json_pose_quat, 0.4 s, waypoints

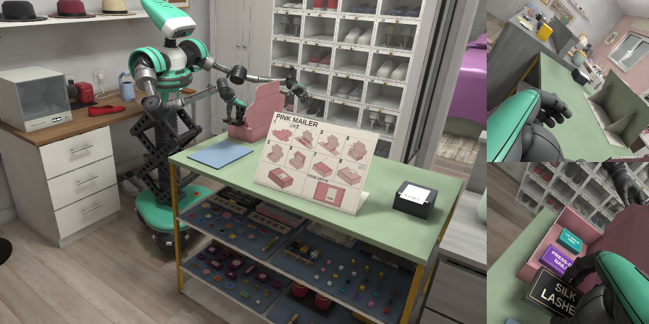R 520 -138 965, -1 0 -100, 20 98 -1, 44, tips 15 16 124, 24 74 125, 7 75 125, -10 42 56, -22 41 51. L 696 226 1031, 0 -98 -21, -100 0 -2, 60, tips 15 -9 125, 21 -84 125, 4 -84 125, -12 -85 122, -27 -87 109. Base. Camera 1365 -1676 1594, -41 80 -44, 88 47 3
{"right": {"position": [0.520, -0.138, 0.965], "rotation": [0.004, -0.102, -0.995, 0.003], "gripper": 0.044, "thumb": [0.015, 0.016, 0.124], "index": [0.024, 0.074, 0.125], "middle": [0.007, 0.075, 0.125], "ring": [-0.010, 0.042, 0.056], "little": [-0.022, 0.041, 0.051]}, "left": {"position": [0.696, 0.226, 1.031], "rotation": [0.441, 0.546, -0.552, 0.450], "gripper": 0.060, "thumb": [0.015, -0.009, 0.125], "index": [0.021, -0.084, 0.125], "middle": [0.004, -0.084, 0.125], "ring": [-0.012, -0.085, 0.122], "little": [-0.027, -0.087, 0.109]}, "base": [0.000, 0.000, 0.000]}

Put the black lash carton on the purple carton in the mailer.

{"right": {"position": [0.544, -0.035, 0.948], "rotation": [0.003, -0.102, -0.995, 0.001], "gripper": 0.029, "thumb": [0.017, 0.043, 0.118], "index": [0.023, 0.060, 0.122], "middle": [0.006, 0.062, 0.122], "little": [-0.021, 0.041, 0.051]}, "left": {"little": [-0.028, -0.086, 0.109]}}
